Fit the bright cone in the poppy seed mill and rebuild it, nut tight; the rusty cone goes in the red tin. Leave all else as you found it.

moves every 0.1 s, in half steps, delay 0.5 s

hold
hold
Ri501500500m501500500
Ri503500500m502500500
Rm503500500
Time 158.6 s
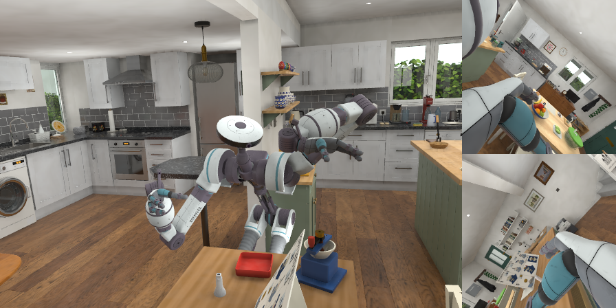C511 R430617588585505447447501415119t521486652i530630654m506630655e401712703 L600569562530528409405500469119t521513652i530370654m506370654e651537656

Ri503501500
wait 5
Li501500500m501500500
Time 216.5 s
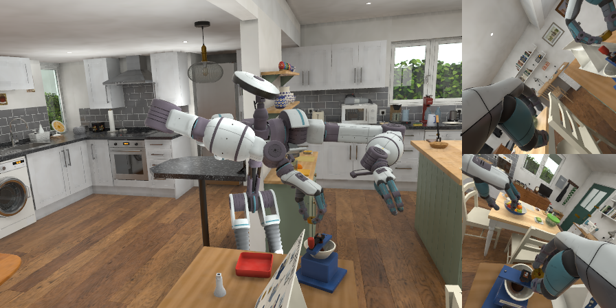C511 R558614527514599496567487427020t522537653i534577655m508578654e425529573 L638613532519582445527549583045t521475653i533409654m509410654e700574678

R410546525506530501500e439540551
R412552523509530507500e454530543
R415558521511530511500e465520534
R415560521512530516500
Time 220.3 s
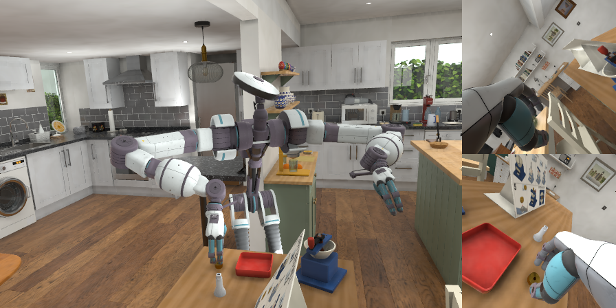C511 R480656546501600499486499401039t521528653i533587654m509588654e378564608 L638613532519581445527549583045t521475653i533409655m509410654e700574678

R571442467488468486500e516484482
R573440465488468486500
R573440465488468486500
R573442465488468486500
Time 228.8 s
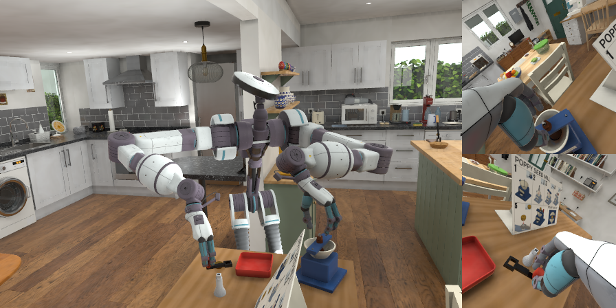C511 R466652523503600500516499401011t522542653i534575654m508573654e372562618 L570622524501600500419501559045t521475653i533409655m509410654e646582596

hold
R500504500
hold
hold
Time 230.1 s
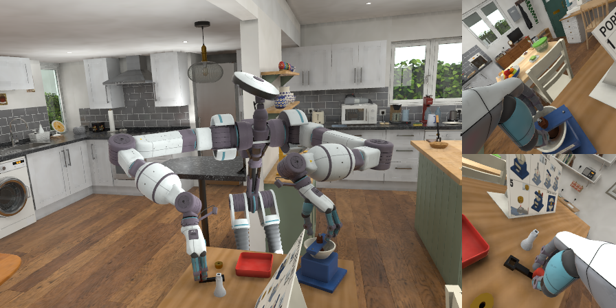C511 R463662523501600501514500401011t522542653i533575655m508573654e373563616 L570631524500600500419500559045t521475653i533409655m509410654e647576596

hold
Lt500497500i500501500m500502500e498490498
Lt500494500i500505500m500505500e498480498
Lt500494500e498476498
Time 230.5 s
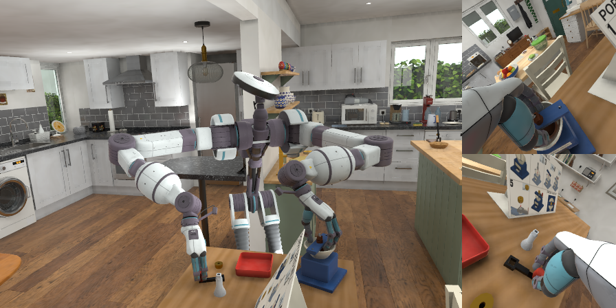C511 R463662524501600501514500401011t522542653i533575655m508573654e373563616 L570636524500600500419500559045t521475653i533409655m509410654e647574596

L500500498t500495500i500505500m500505500
Lt500496500i500505500m500501500e498488498
Lt500496500i501500500m500499500
Ri499491497m501495498 Lt500495499i500502499m500503499
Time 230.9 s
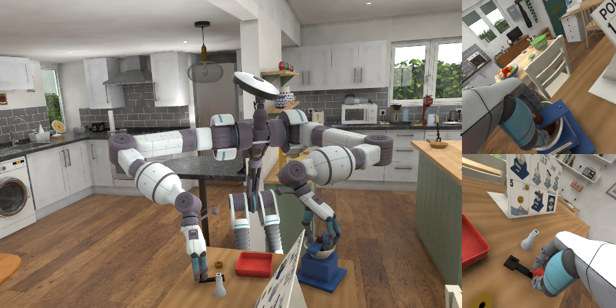C511 R463662523501600501514500401011t522542653i533575655m508573654e373563616 L570636524500600500419500559041t521472653i533411655m509412654e647572596

Lt501489497i499505499m500507498
Lt501484495i499509498m500509497
hold
Lt501483496i499509498m499509497
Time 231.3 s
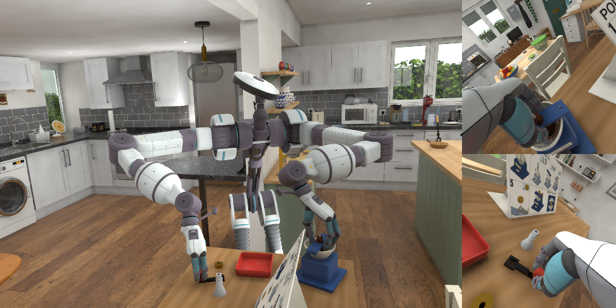C511 R463662523501600501514500401011t522542653i533575655m508573654e373563616 L570636524500600500419500559034t521468654i534415655m509414655e647569596

hold
Rt500510497i498494498m500496499 L500498500
Rt500503499i499498499m500499499 L500494500
Rt500499500i500501500m500501500 L500484500
R500504500500502500500 L500470500
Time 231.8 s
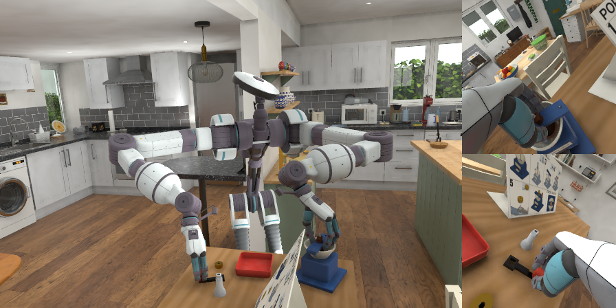C511 R462662523501600501514500401011t522542653i534574655m509573654e373563616 L570636524500600500419500559031t522467653i534415654m509415654e647569596

Ri500501500m500501500 L500460500e496458498
Rt500500499i500501500m500501500 L500454500e496438498
Rt500498500i500503500m500503500 L500450500e496448499
Rt500493500i500507500m500508500 L500454500502500500500e500466502
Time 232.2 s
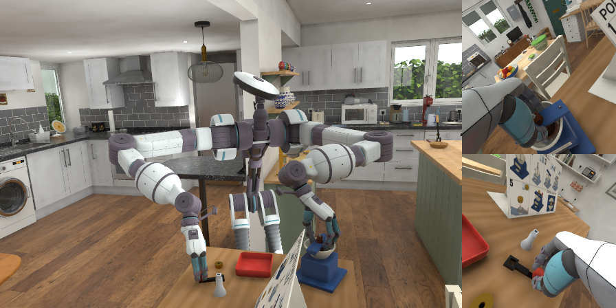C511 R463662523501600501514500401013t522541653i534575654m509574654e373563616 L570635524500600500419500559031t521467653i534416654m509416654e647569596

Rt500492500i500508499m500509500 L500458500502504500500e501460504
Rt500495500i500505500m500505500 L500474500500528500500e520466517
R500498500i500501500 L500488500500554500500e542480532
R502492500500498500500 L504498502500566500500e555494541
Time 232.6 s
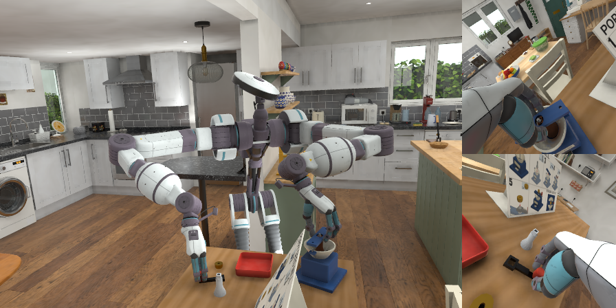C511 R462663523501600501513500401016t522540653i534577655m509576654e374563615 L570627524500600500419500559031t521467653i534416654m509416654e647559596

R502486500 L504500501500566502500
R502474500 L503498494498548500500
R500466502 L502498488494528497500e520498517
R498454500 L503498480491522495500e513496512
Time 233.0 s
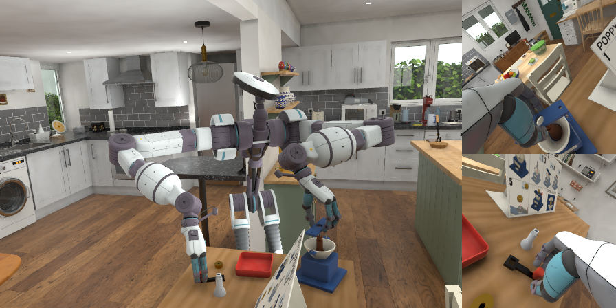C511 R462663523501600501513500401031t522532653i534584654m509584654e374563615 L570620524500600501428500570031t521467653i533416654m509416654e651553599

R500450500 L505498474489526493500e513498512
R520450501498500498500 L510498469489530491500e515502512
R544452502497498494500 L512498467487532490500e513502512
R572458501497496492500 L513498465485532490500e514498514
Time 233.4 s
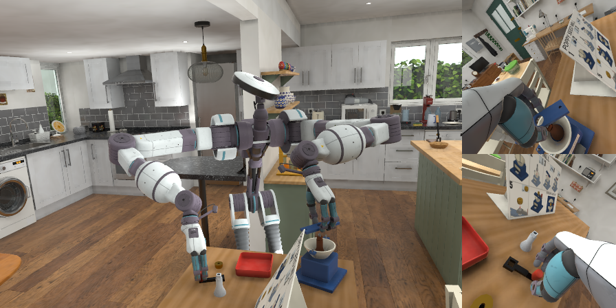C511 R463658523501600500514500401031t522532653i534583654m509583654e373562617 L571620523502600500462501592031t521467653i533416654m509416654e659553605

R589462499495494489500 L511496465485534490500
R595468502494492487500 L510500467487534488500
R596464502494494485500 L510498467487534488500
R596466502494494485500e532488454 L508498467487534490500
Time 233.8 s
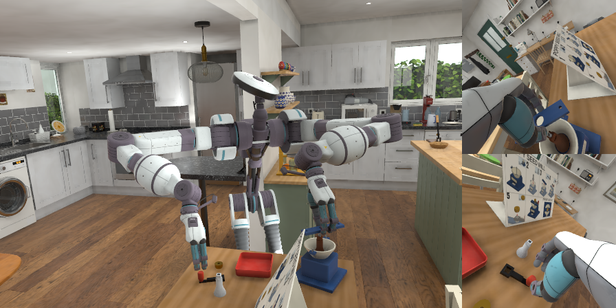C511 R465648524503600499514499401031t522532653i534583654m509583654e372560618 L572620517508599492481510598031t521467653i533416654m509416654e662553607

R596466502492494487500e537484450 L510498467485534490500
R596464502492494487500e539486450 L512498467485534490500
R596466502494492487500e538494452 L514502468487534490500e513502512
R597464500494492485500e540494453 L513494463485534490500e509494511
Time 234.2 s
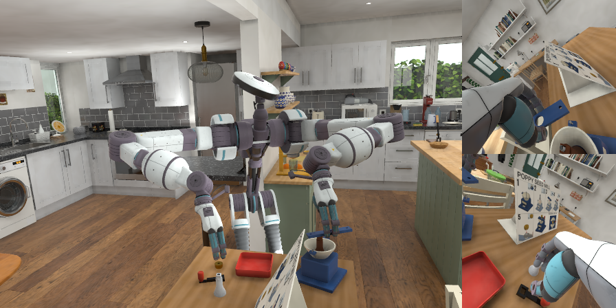C511 R485639524511599496518494402031t522532653i534583654m509583654e378558609 L575619509514597480508520598031t521467653i533416654m509416654e665553610

R595468502494494485500e545494451 L511498465485534488500e507496509
R595470502495494489500e551494446 L512500467487534488500e505496507
R598474503497494496500e562490441 L514500468487534490500e503490504
R603478501498494502500e579480434 L514498466487534490500e500484502
